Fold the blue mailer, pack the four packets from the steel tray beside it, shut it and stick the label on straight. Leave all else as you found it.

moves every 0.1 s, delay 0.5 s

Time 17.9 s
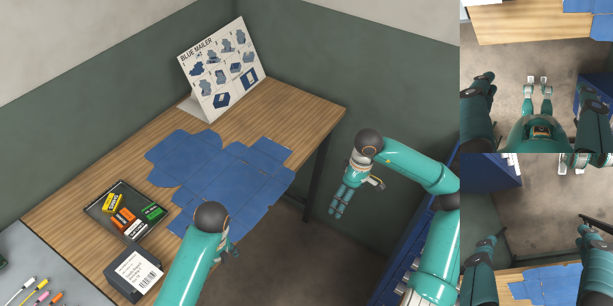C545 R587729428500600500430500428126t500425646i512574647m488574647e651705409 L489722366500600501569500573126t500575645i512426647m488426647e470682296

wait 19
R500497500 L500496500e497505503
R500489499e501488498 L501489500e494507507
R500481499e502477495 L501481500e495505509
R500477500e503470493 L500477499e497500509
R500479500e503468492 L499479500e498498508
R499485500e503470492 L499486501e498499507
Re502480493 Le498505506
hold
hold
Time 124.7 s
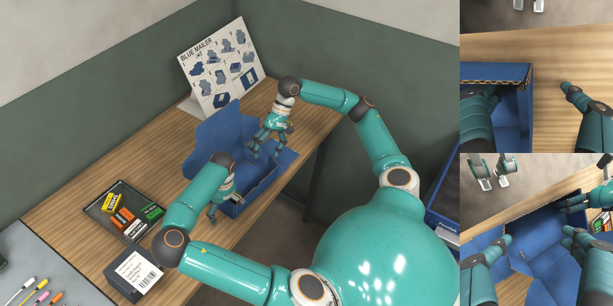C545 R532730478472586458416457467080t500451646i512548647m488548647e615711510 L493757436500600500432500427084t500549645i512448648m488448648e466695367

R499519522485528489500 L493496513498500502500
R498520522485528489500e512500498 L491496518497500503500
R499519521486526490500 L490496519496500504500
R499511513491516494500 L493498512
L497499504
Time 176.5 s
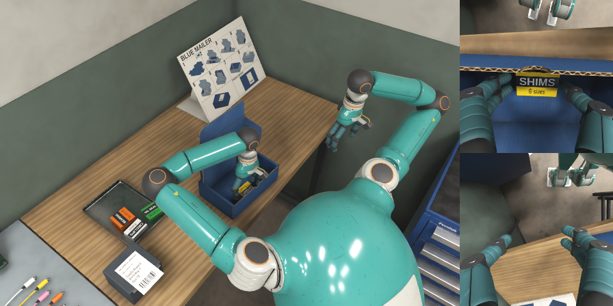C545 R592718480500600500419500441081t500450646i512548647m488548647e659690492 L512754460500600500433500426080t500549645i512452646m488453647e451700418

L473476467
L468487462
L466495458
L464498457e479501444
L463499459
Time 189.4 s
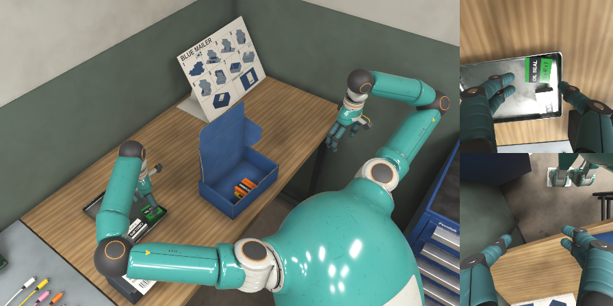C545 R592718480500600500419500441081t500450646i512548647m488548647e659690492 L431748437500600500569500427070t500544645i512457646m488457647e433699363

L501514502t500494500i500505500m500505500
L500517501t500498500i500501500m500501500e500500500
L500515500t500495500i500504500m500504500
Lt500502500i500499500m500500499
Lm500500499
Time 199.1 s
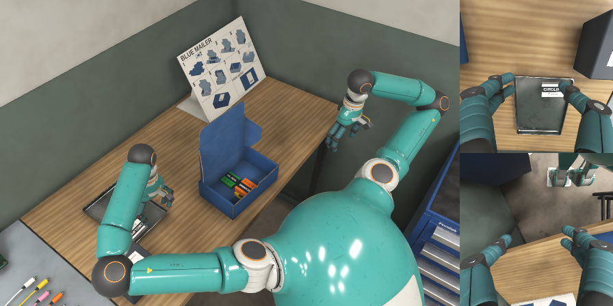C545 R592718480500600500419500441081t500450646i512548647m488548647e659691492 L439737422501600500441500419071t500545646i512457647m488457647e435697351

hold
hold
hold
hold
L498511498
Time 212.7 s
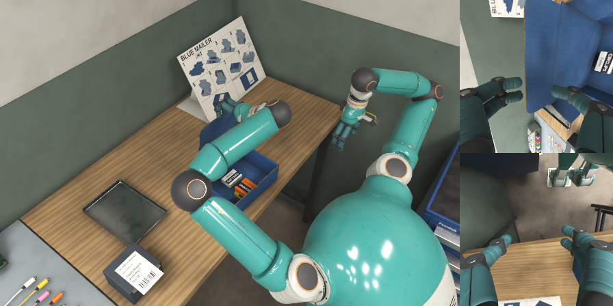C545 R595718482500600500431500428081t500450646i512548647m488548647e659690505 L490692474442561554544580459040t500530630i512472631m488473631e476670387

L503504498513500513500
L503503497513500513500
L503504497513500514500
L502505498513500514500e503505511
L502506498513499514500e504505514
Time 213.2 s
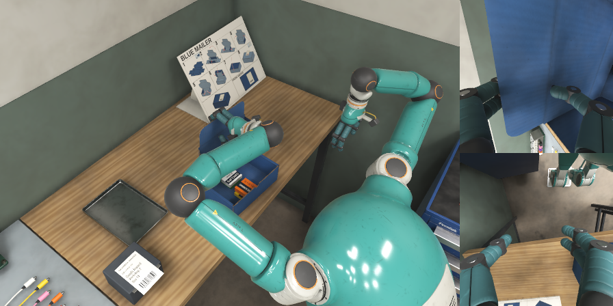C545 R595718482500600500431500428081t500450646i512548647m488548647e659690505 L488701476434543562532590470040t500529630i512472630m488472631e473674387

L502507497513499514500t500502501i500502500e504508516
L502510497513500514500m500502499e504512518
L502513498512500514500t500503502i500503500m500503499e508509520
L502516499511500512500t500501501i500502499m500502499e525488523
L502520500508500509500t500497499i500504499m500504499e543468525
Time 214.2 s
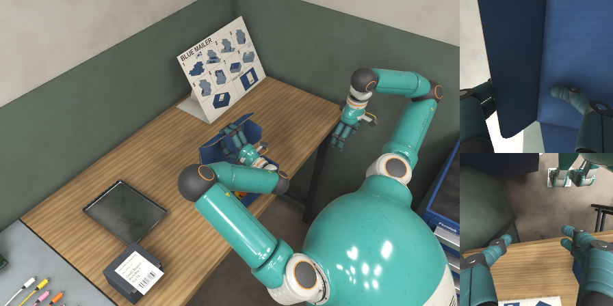C545 R595718482500600500431500428081t500450646i512548647m488548647e659691506 L492707473430476567483597517043t500529630i512468631m488469631e484673403

L497520500i500502500m500502500e521504517
L497520499i500503500m500504500e519506516
L498514499i500507499e512505510
Li500508498m500508498
Li500508498m500508498
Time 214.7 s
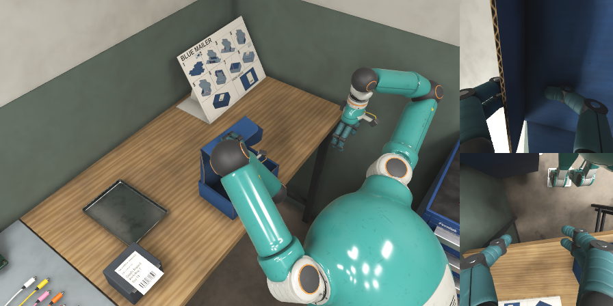C545 R595718482500600500431500428081t500450646i512548647m488548647e659690505 L492713473431471566479596520035t500522627i512470631m488469631e501667412

Li500507497m500508497
Li500506498
Li500505498m500506498
hold
R498500500499501500500t500503500i500496500m500496500 L499500501
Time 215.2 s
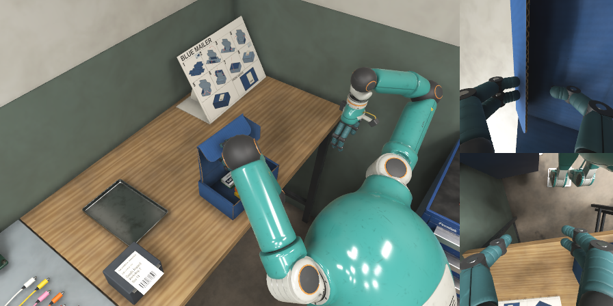C545 R595718482500600500431500428081t500450646i512548647m488548647e659691506 L492718472431471566479596520042t500529629i512470632m488470632e506668416

R491496496492506500500t500510493i500488490m500488489 L499488500497499498500m500504499e489490486
R484493492485512501500t500511490i500488489m500488489 L500474500495499495500i500502499m500503499e478482471
R480491490482515501500t500509490i500488486m500487486 L501468498494500494500e472481463
R479491490482516501500t500511489i500491491m500491492 L503469497493500493500i500499500m500501500e472485462
R479492490481515501500t500509492i500497494m500496495 L507475494491500490500m500499500e476488463
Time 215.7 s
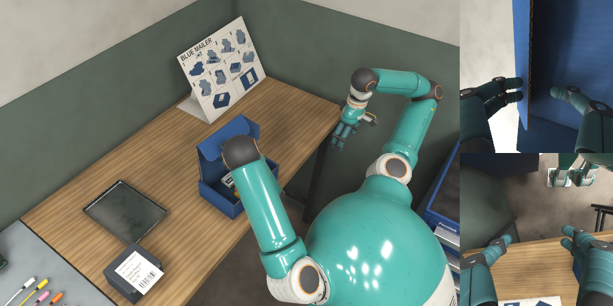C545 R595718482500600500431500428081t500451646i512548647m488548647e659691506 L492718472430471566479596520038t500529629i512473630m488473630e506668416

R480492491482515501500i500497498m500497498 L511480490489500488500i500497501m500497501e480491466
R480492492482515501500t500501501i500499499m500499499 L515483486487500487500m500496501e480495469
R479493493483514501500t500502504i500493498m500494498 L517485482487501487500e481500474
R478494497484513501500t500497501i500499500m500499500 L519490477487502486500e480505477
R477495501485512501500t500502498 L516494473488504485500e476511475
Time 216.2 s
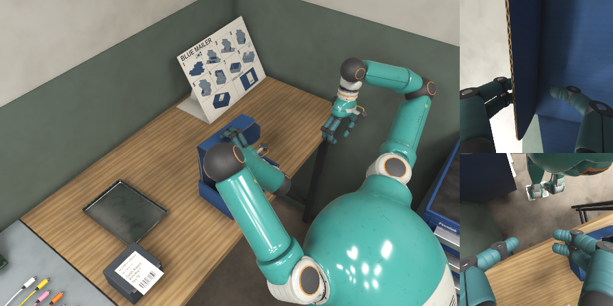C545 R585714477495595469415480452044t500469631i512530631m488530631e653690508 L493704471427489568492599508036t500529629i512475629m488476629e494660398

R475496505486512501500t500500497i500502501 L499501469490510482500e456528455
R473498509487511501500 L482506468493515479500e443547432
R474500511490508501500 L475508472495515481500e451556432
R479501512494505500500 L478507478497513486500e465556444
R484501513495504500500 L482505482497511488500e480544448
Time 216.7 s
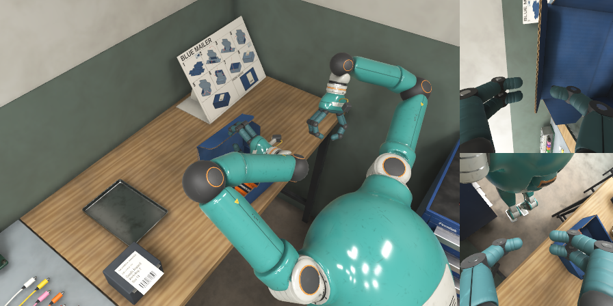C545 R574710473484583446407469480040t500470632i512527630m488527630e652691510 L502698462430520568515598487039t500529629i512473630m488472630e485659386

R482501514495504501500 L481506481497512487500e493535438
R476502517494505501500 L476509476496515483500e507528421
R471502520493506500500 L471511472495518480500e521519416
R470502521493506500500 L471509476496519479500e527507433
R470502523492507500500 L472507482496519479500
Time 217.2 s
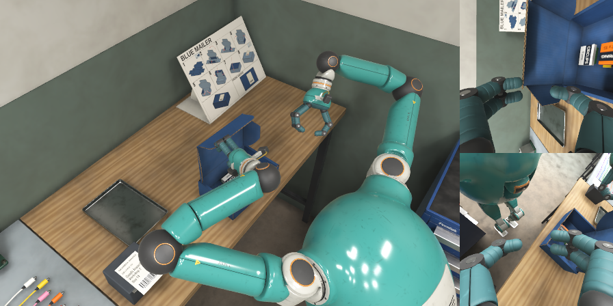C545 R561709479474571435406467502040t500471629i512528631m488528631e646692513 L493702446461548579540586468039t500529629i512473630m488472630e461686351

R469502524492507501500 L474506494496519479500
R467503524492507501500 L475506505496521477500
R466503524492507500500 L478507518495522476500
R466503525491508500500 L480506527495521477500e469523561
R467502524491508501500 L482505532495520478500
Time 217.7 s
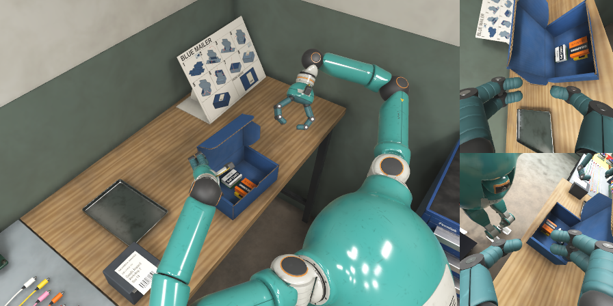C545 R547709488467563430407467514040t500471629i512528631m488528631e637694516 L481707434500560580553568449039t500529629i512473630m488472630e468694319

R469502523492507501500e471518505 L484503533495519479500
R478502516495505501500e478518504 L488504525496514485500
R490502507497503500500e490508502 L494502512498506494500
hold
hold
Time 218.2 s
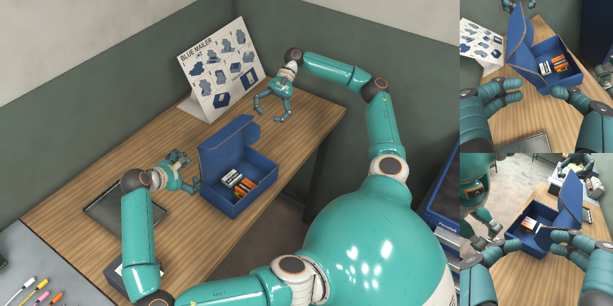C545 R527710503456550425410471534040t500471629i512528631m488528631e620699520 L469710443558553562550537422039t500529629i512473630m488472630e458704339

hold
hold
R500500501
R500500501 L500500501
hold
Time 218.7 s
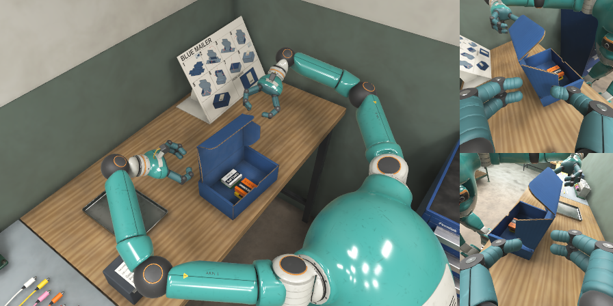C545 R521711507452546425412473539040t500471629i512528631m488528631e614704521 L466711449572546552544528415039t500529629i512473630m488472630e455708355

L499501501
hold
hold
R482499489502499501500e482507501 L512499517501499501500e500507511
R466498479503498503500e469511500 L523498532503498503500
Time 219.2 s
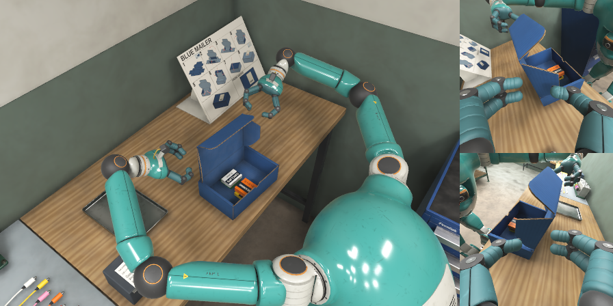C545 R521711507452546425412473539040t500471629i512528631m488528631e614704521 L466711449572546552544528415039t500529629i512473630m488472630e455708355

R470498477506498507500e481508500 L523498528507498507500
R486496480510499512500e503503501 L519497514511499511500
R500496483513500515500 L518497502513500513500
R505500485513500515500 L517501496514500513500
R509503486511499515500 L515504492514501513500t500501501
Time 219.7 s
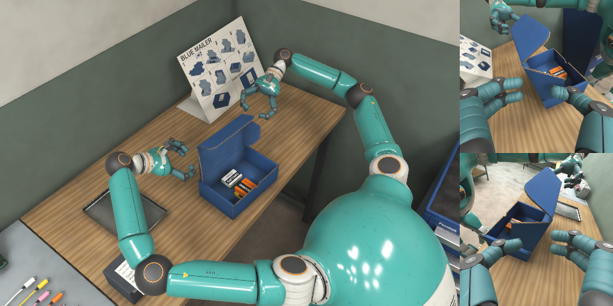C545 R514711503453547425412470537040t500471629i512528631m488528631e608706521 L471711456570547554545530416039t500529629i512473630m488472630e455710359

R512506486510497515500 L514506488514503512500
R516507486509495516500t500501501e515505501 L516507486515504510500e503503472
R517508486509494516500 L517509485515505510500
R517510485508494516500 L517511485515506510500t500501501
R517511485508494516500 L517512486514507510500
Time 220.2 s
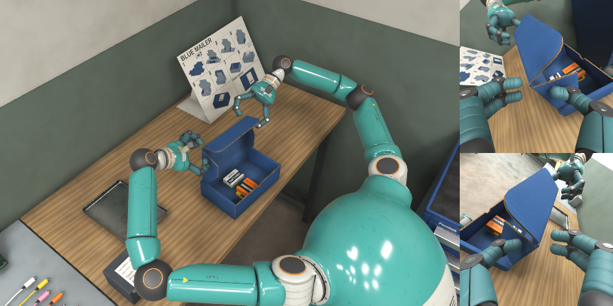C545 R512710495443549434421445528040t500471629i512528631m488528631e612707522 L479711459560548564536555425039t500528628i512473630m488472630e455711354

R516512486508493514500 L516514486513507509500i500502500
R515514486507493512500e520505496 L516515486511508507500e504505488
R515515486504493508500 L516517486507508504500
R516517486500493504500 L515518485504507500500t500500501i500503500
R517519486495494498500e511517498 L515519484499505495500i500504500
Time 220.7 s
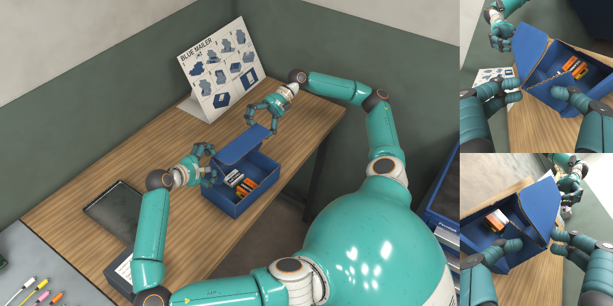C545 R520714487436542436439421510040t500471630i512528631m488528631e627712522 L487715451557541571516579441041t500529629i512470630m488472630e457713340

R518519487492496493500t500500499e509521498 L515520484494503491500e503513489
R516520489489498490500e507521498 L513520485490502489500i500505499e502519493
R514520489488499487500t500499499e506519498 L511521487487501487500e501521495
R511517492487500486500e502519499 L509518489487500486500t500499499e502521499
R509516493487500486500e499523499 L508517491487500486500e502524500
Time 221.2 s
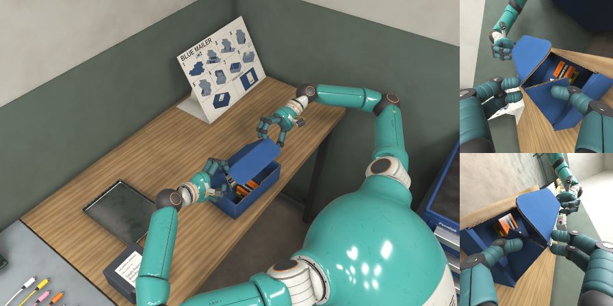C545 R529723479437536431452412498040t500471630i512528631m488528631e638715520 L496723443563536569503588452042t500530630i512470631m488472630e459717330

R507514495487500486500e497525498 L506514493487501486500i500500499e501526503
R506512496488500487500e496524498 L504511495488501487500i500498500e502525504
R504507498492500491500t500500501e497515499 L503507497492500491500m500504499e502516503
R501502499
Lm500505499
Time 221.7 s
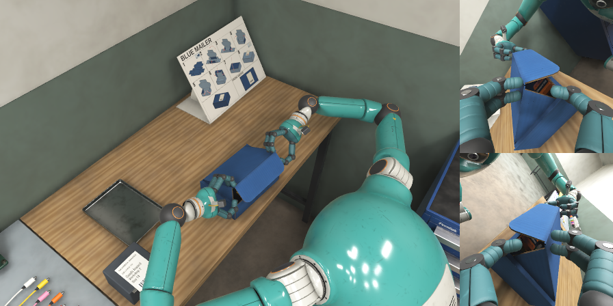C545 R537733473447532421432428516040t500470629i512528631m488528631e641728519 L503734436573532561522572434040t500529630i512474631m488470631e461728327

hold
L500501500m500505499
hold
hold
hold
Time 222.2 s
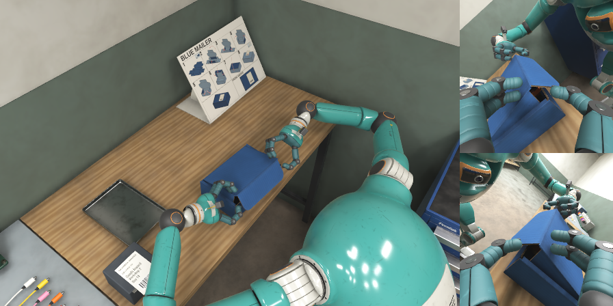C545 R539736472451529418424440523041t500470630i512528631m488528631e640735518 L504737434577529557531561427040t500529629i512473630m488470631e461735328

Lm500504498
R500500499
hold
R500500500
R500493503501500501500 L499495500500500501500
R500480507503500503500 L498487502501500502500
R502472515503500503500e494496502 L496481503502500502500m500502500
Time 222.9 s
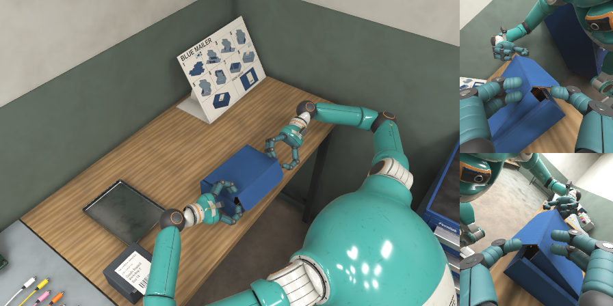C545 R539736472451529418424440523041t500470630i512528631m488528631e640735518 L504737434577529557531561427039t500529629i512473630m488472631e461735328

R506470527502500502500e494504501 L494479503503500502500m500501500
R504476534501502499500e493504501 L488479499502500502500e499501505
R496485533502507496500 L480481494m500500501e500505502
R487492529503511494500 L478482492498498501500m500499501e500501500
R481497526504513492500 L486483492496494503500m500498501e501491493
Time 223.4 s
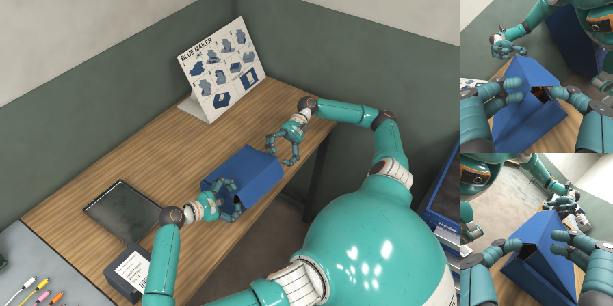C545 R539729475451531419426437521041t500470630i512528631m488528631e639733519 L503732435576530557529562428038t500529629i512473630m488474630e460733329

R478498524505514491500 L495484495493491505500m500498500
R477499524505515491500 L502487497491489506500
R477500523505515491500 L505487498490487507500
R476500522505515492500 L508486498489486508500
R473501519505515492500 L509486499489486508500
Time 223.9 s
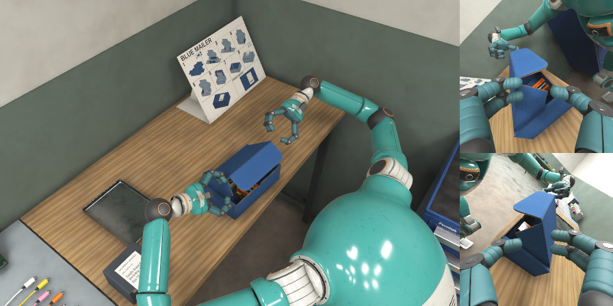C545 R535722492443539428424441529041t500470630i512528631m488528631e636729520 L495722432573534560530563428038t500529629i512472630m488474631e460731329

R469504514504514493500 L510488500489486508500
R464509506503511494500 L510489502489486508500
R458514498503509495500 L511490503489486508500
R454516493503508495500 L513491506489486508500
R452517490503508496500 L514493509489486508500
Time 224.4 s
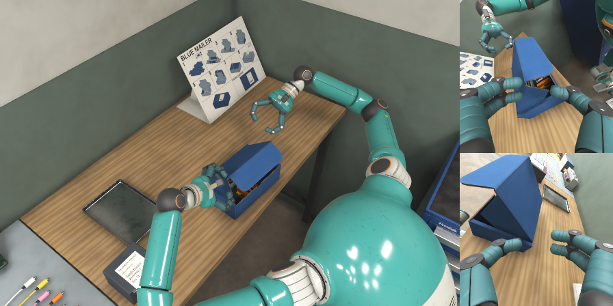C545 R524722503434553447425450543041t500470630i512528631m488528631e630723522 L497716431554552566539554425039t500529629i512472630m488472630e462716324

R451518490503507496500e459497495 L517495513489486508500
R451519489502507496500e457498492 L520498518489485508500
R453520488502507497500e459501490 L523500523489485508500
R457523485502506497500 L525502526489486508500
R464528481501504498500 L526503527489486508500e518468564
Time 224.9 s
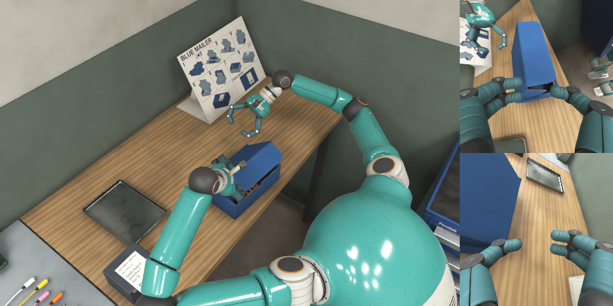C545 R502729504432563463429455554041t500470630i512528631m488528631e612721522 L502711433528572564551546427039t500529629i512472630m488472630e460704333

R472533476 L525503527490486508500e526467559
R482530478 L520503520493489506500e524476544
R493516489 L510502510497495503500
R499503497
hold
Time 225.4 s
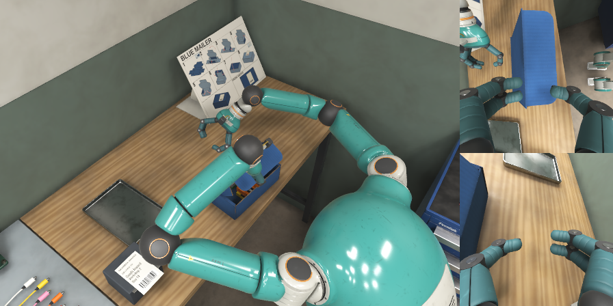C545 R477740498433569473432458560041t500470630i512528631m488528631e589721517 L513711444501586551563539433039t500529629i512472630m488472630e459692367

hold
hold
hold
R500500501 L501500499
hold
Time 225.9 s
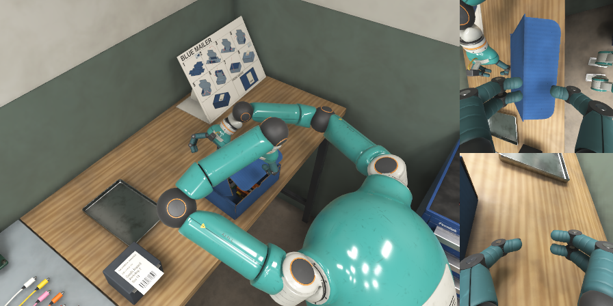C545 R471750491433569474433458561041t500470630i512528631m488528631e582725514 L519712451489590543569538438039t500529629i512472630m488472630e468682385

hold
hold
R509501495 L498511513
R515501490 L496521523
R512501493 L495524520502500503500
R504500498 L494521511506500506500
